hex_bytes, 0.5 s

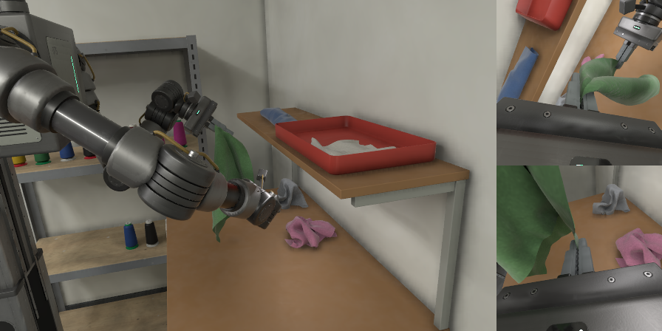R -7 423 971, -7 34 94, 99 -4 9, 2. L -74 220 1031, 80 59 -7, -56 71 -42, 2. Base. Camera 592, -2 30 95, 100 7 0

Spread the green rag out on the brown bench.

8007E47FD7C47C37A0FFF7F77FC8047F97F183FFFF800800800
